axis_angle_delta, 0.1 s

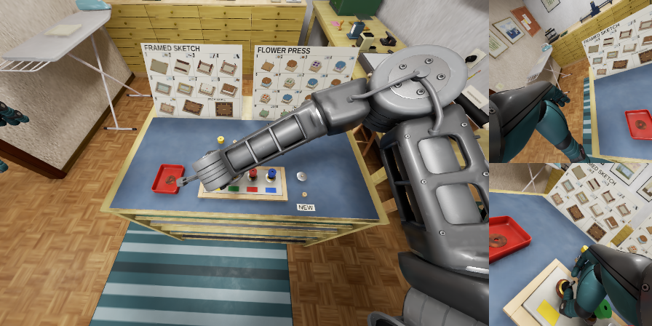R 521 -50 918, 0 0 -100, 97 -26 0, 15, tips 18 26 106, 17 67 108, 6 43 74, -10 40 66. L 560 272 1213, 0 0 -100, -100 0 0, 96, tips 15 12 123, 21 -106 124, 4 -106 125, -13 -107 122. Base. Head -24 58. Camera 223 -28 1431, 49 -22 -85, -41 -91 0

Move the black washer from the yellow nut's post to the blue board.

right position: 0.0 0.0 -1.2; gripper: 1.5; thumb: 0.0 0.0 0.1; index: 0.0 0.0 0.0; middle: 0.0 0.0 0.0; ring: 0.0 0.0 -0.1
base: 0.0 0.0 0.0
